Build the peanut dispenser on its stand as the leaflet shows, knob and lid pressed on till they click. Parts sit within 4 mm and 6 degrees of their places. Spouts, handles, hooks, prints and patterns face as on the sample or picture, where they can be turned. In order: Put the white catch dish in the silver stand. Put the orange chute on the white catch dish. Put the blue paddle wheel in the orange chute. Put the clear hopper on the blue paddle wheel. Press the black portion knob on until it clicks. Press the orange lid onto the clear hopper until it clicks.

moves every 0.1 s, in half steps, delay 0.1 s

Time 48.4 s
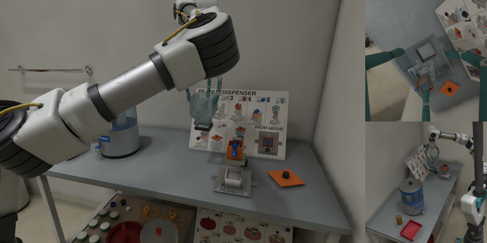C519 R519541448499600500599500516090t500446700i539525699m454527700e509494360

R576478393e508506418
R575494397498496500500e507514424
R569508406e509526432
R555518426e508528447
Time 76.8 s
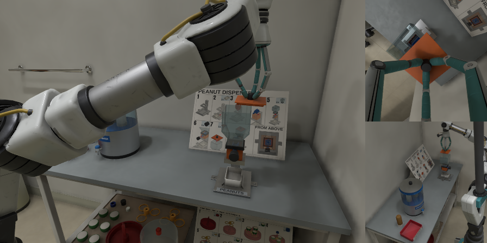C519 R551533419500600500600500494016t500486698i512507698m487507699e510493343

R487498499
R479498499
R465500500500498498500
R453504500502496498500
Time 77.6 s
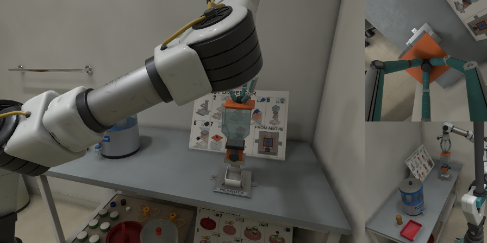C519 R542536419502600500600498496016t500486698i512507698m487507699e511495338

R492526500
R496522499
R496522499
R498528500
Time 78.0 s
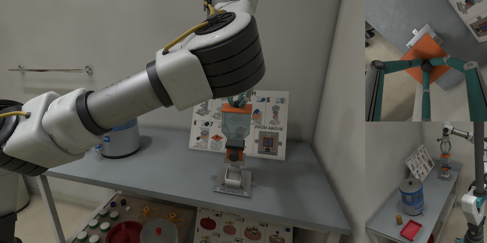C519 R541540420502600500600498495016t500487698i512507698m487508698e512497337

R500530500
R500530500t500517494m524486490
R500530500
Re501504494
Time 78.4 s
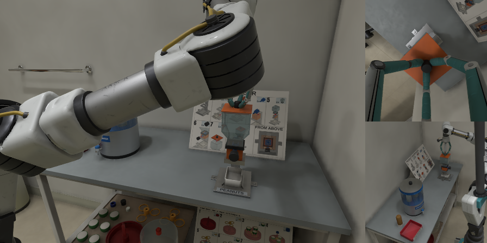C519 R541541420502600501600498495015t500488697i512508697m487508698e512498337

hold
hold
hold
hold
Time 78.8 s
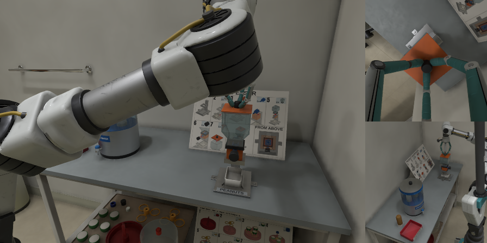C519 R541541420502600501600498495015t500488697i512508697m487509698e511497337

R500520498
R500512498
R500502500
R500496498
R498496498
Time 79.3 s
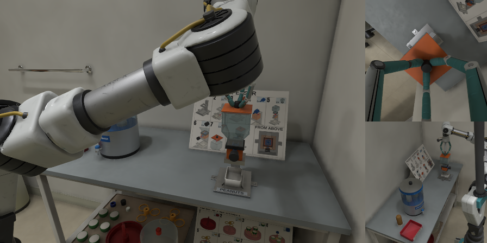C519 R541540420502600500600498495016t500487697i512507697m487508698e511497337

hold
hold
Rt500513496i482490493m518489493
Rt500504499i494497498m506496498
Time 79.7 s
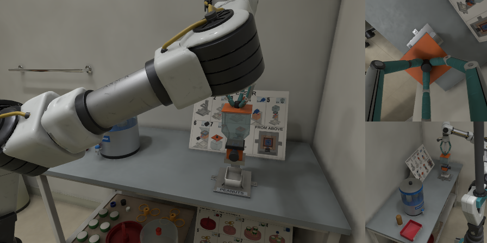C519 R541540420501600500600499495016t500487697i512507698m487508698e511497337

Rt500499500i501500500m499500500
Rt500499500i501500500m499501500
Rt500499500i501500500m499501500
Rt500498500i501501500m498501500
Rt500494500i505503500m495503500
Rt500493501i506503501m495503501
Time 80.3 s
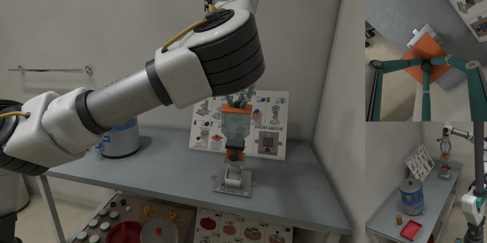C519 R541540420501600500600499495023t500483698i515509698m484510698e511497337

Rt500494501i505503501m496502501
hold
Rt500498500i502501500m498501500
hold
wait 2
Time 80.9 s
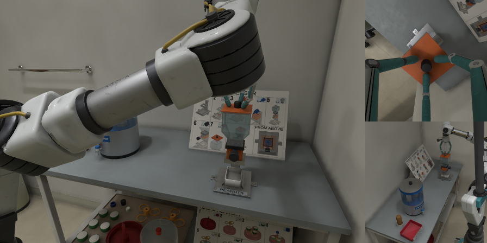C519 R541540420501600500600499495038t500475699i522513699m478513699e511497337

R498482500t500496500i503502500m497502500
R498462500t500490500i508505500m492504500
R496432501500498498500t500486500i512507500m488507500
R494412499t500485500i514508500m486508500
R496416499
